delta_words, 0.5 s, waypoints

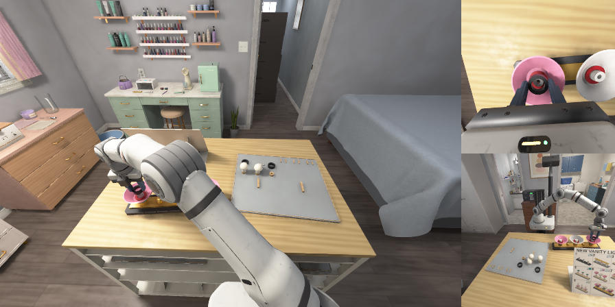R -395 569 469, 0 99 10, 100 -1 6, 41. Base. Camera 1514, 0 63 78, 100 0 0

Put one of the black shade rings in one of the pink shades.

R down 21 near 3 tipaway 0 close 6 B500500500
